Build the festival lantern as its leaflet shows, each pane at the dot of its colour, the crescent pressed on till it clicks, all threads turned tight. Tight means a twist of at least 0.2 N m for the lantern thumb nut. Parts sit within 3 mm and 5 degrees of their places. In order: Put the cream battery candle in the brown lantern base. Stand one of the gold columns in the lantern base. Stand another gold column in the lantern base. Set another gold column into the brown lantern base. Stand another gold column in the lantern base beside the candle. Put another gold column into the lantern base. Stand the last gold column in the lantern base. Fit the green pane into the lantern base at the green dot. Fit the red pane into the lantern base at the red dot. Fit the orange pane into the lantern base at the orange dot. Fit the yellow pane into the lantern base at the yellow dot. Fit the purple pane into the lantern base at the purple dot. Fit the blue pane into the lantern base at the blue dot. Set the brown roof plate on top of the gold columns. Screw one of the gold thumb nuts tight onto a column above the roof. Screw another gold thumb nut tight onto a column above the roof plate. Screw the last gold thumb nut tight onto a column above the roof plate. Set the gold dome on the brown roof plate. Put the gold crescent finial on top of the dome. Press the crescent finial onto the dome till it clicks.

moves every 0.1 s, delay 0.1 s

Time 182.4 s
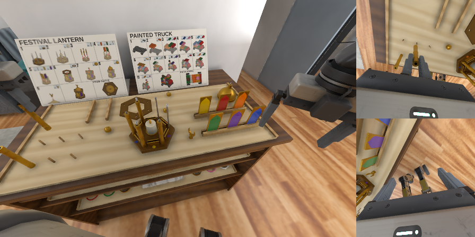C545 R567560294500600500587500450110e622511248 L393562318499600500597501523016e373530250 E512546

L550485513
L550485514
L550485514
L550484513
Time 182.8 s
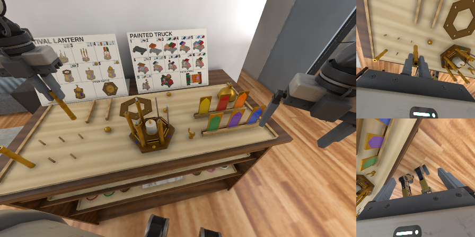C545 R567560294500600500587500450110e622511248 L415555324499600500597501523016e377525265 E512546

L550484513
L550484513e523484535
L549485513e527482534
L549485513e530481532
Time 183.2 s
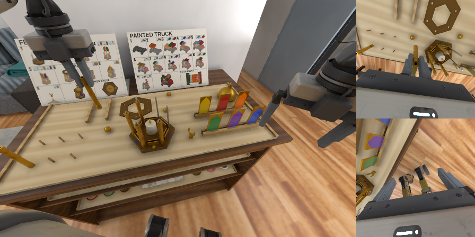C545 R567560294500600500587500450110e622511248 L437548330499600500597501523016e386518282 E512546

L550485513e533483531
L550485513e536480528
L550485513e538477523
L549486513e540480521
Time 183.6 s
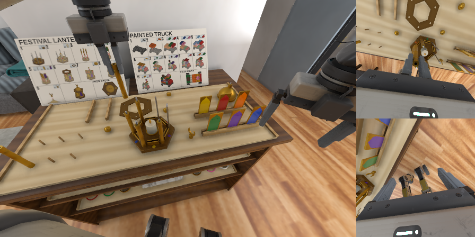C545 R567560294500600500587500450110e622511248 L460542336499600500597501523016e401510296 E512546

L547493513e540488520
L543502512e536495517
L527513507e520502510
L510519502
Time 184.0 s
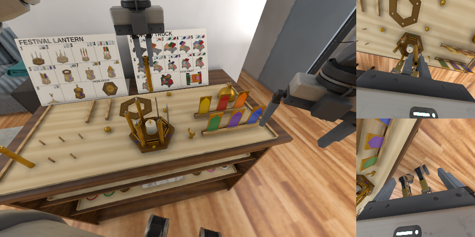C545 R567560294500600500587500450110e622511248 L479540341500600500597501523016e418504305 E512546

L501513501
hold
L500500500
hold
hold
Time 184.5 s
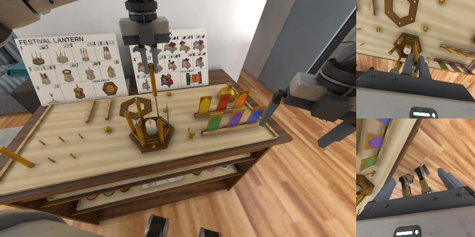C545 R567560294500600500587500451110e622511248 L480545341500600500597500523016e420506306 E512546

L500504499
L500508499499500499500
L500510500
L500513500
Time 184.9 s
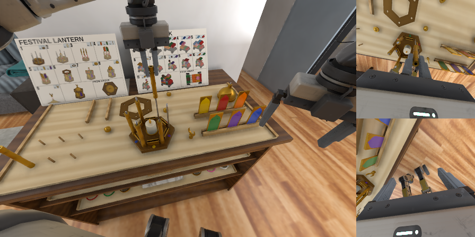C545 R567560294500600500587500450110e622511248 L480547341500600500597500523016e419507306 E512546

L500522500
L500530500
L500537500
L500539500
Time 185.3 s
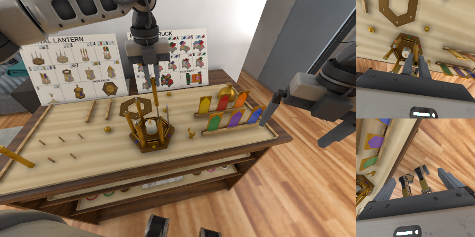C545 R567560294500600500587500450110e622511248 L480556341501600499597500523016e418511307 E512546

L500537500
L500533500
L500524500e500506501
L500514500
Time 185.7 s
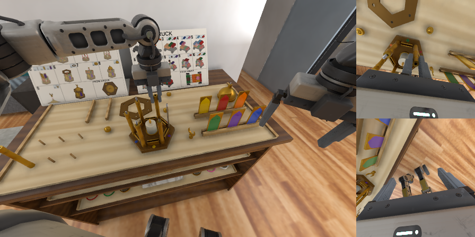C545 R567560294500600500587500450110e622511248 L480575341501600499597500523016e417519308 E512546

L500505500
hold
hold
L500501500500500501514
hold
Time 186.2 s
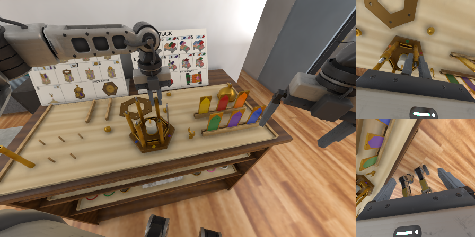C545 R567560294500600500587500450110e622511248 L480577341501600499597499523016e416519308 E512546

L500500500500500500500
hold
hold
hold
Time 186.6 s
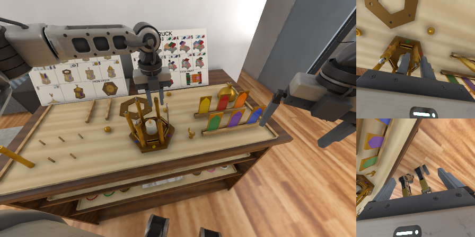C545 R567560294500600500587500450110e622511248 L480577341500600499597500523030e417519308 E512546

hold
L500489500
L500476499
L496464498
L490460495
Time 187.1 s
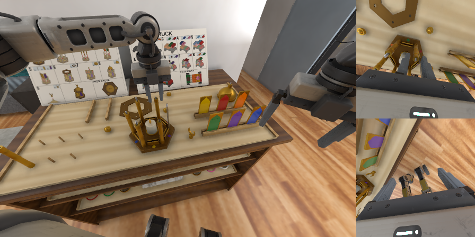C545 R567560294500600500587500450110e622511248 L480570341500600499597500523030e417517307 E512546

L476471489
L461488482
L454500478
L454505477500500500503
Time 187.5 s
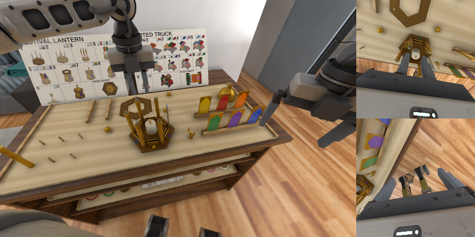C545 R567560294500600500587500450110e622511248 L467560335500600500597500523030e407514302 E512546

L455506478
L454506478
L454506478
L454506478
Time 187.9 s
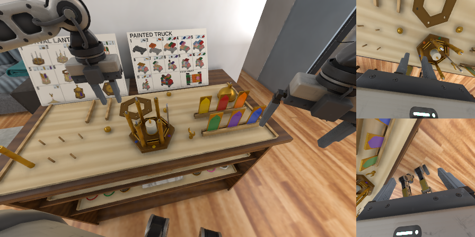C545 R567560294500600500587500450110e622511248 L447562325501600500597499523033e390519287 E512546

L454505478
L455505478
L455506478
L454506478
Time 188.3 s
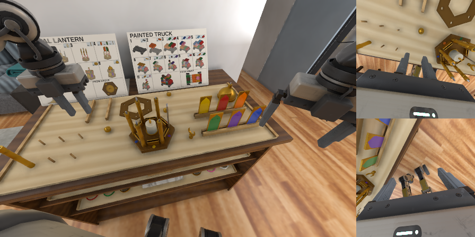C545 R567560294500600500587500450110e622511248 L429564316501600500597499523033e378525268 E512546

L454506477
L454506478500500501503e494518455
L455505478
L455506478e500510459
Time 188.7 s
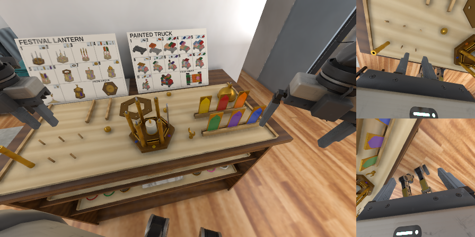C545 R567560294500600500587500450110e622511248 L406567305500600500597500523036e373532246 E512546

L454506478e502498459
L455505479e503490460
L462504482e504484467
L471503486e504488478
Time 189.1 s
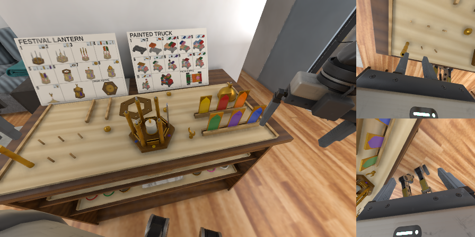C545 R567559294500600500587500450110e622511248 L386569295500600500597500523036e374531228 E512546

L484502493e503495489
L495501498e500500497
hold
hold
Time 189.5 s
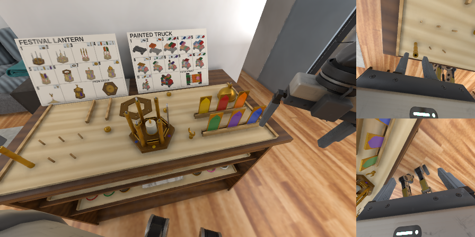C545 R567560294500600500587500450110e622511248 L380570292500600500597500522036e375529222 E512546

hold
hold
L500511500
L500521500500501500500
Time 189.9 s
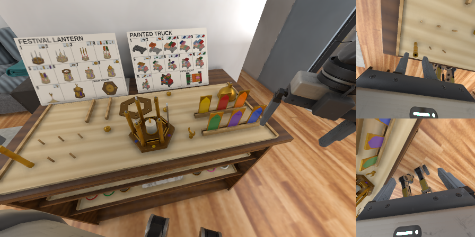C545 R567559294500600500587500450110e622511248 L380570293500600500597500523036e375529222 E512546

L500524500
L500521500
L500513500
hold
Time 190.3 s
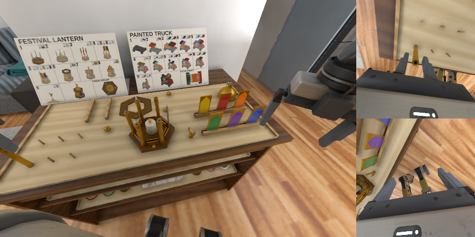C545 R567559294500600500587500451110e622511248 L380580292500600500598500522036e375528221 E512546

hold
L500499500500500500474
hold
hold
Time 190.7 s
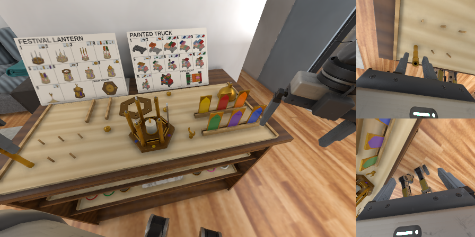C545 R567559294500600500587500450110e622511248 L380580292500600500598500522036e375528221 E512546

hold
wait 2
L500488500e500503501
L501475501e499503503
Re500499500 L506463502e498495507
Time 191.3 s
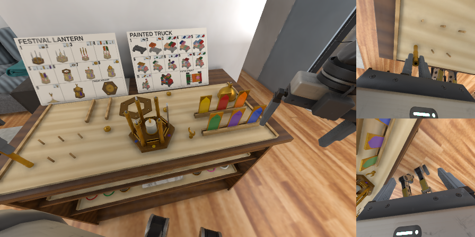C545 R567560294500600500587500451110e622511248 L380578292500600500598500522016e375529221 E512546

Re500500500 L513456504e498484510
L527463509e497481518
L541476514e496484524
L548484516
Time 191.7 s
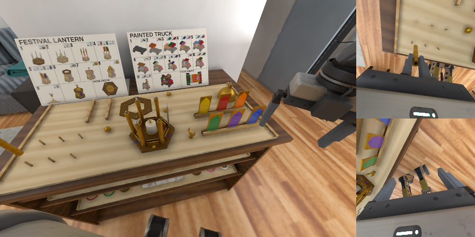C545 R567560294500600500587500450110e622511248 L387562295500600500598500522016e374524226 E512546

L550486516
L549487516
L549487516
L549487516
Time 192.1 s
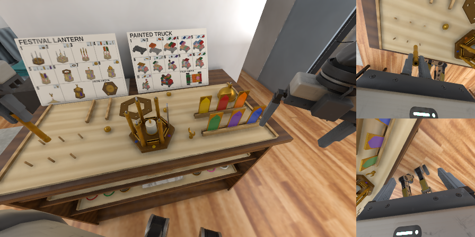C545 R567560294500600500587500450110e622511248 L408555302499600500598501522016e373524244 E512546

L549487516
Re500500500 L549487516e519502557
L549487516e524492552
L549486516e526487547
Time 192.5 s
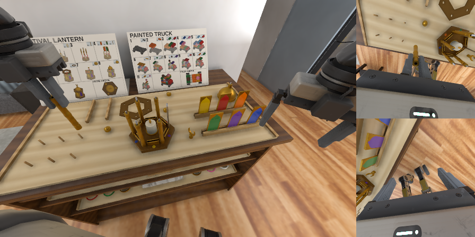C545 R567560294500600500587500450110e622511248 L430550309500600499598500522016e379527270 E512546

L550487516e530482543
L550487516e531475536
L549486516e533468529
L549486516e536467525
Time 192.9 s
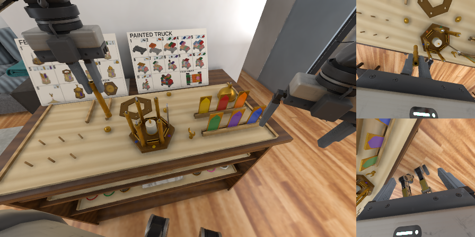C545 R567560294500600500587500450110e622511248 L452544316499600499598501522016e392518290 E512546

L549487516e537466520
L549487516e540468517
L548488516e543477517
L547495516
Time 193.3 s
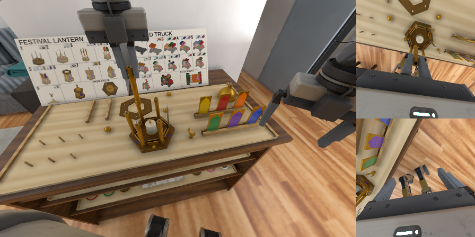C545 R567560294500600500587500450110e622511248 L474538323499600499598501522016e410503299 E512546

L542505514
L526515509
L510519504
L501513501
